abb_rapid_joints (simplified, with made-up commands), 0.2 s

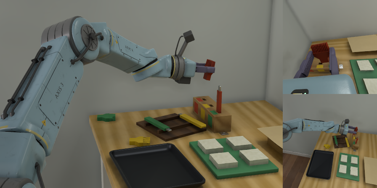R joints -13 58 -25 63 -97 49 -75, 839 -128 188, 61 -78 -14, -78 -62 5, 42. Torso joints 454. Camera -421 -431 528, 88 36 -31, 37 -93 -1
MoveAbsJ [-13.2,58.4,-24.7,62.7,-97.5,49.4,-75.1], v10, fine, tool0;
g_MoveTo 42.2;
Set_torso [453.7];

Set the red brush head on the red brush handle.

MoveAbsJ [-13.3,63.0,-29.1,60.5,-105.4,53.6,-65.7], v150, fine, tool0;
g_MoveTo 32.7;
Set_torso [452.6];
